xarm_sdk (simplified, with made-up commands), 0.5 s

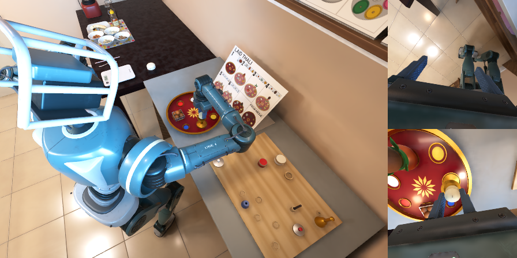R 475 -155 103, 0 0 -100, -53 -85 0, 33. L 247 329 238, 0 0 -100, 0 -100 0, 110. Base. Camera -62 -446 848, 48 31 -82, 52 -85 -1
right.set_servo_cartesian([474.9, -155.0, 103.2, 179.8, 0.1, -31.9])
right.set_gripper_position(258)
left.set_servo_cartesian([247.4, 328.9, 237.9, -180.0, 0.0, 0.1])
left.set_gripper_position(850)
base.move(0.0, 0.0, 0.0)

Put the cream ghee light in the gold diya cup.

right.set_servo_cartesian([477.0, -153.0, 98.4, 180.1, 0.0, -31.9])
right.set_gripper_position(197)
left.set_servo_cartesian([247.2, 328.7, 238.1, -180.0, 0.0, 0.1])
base.move(0.0, 0.1, 0.0)
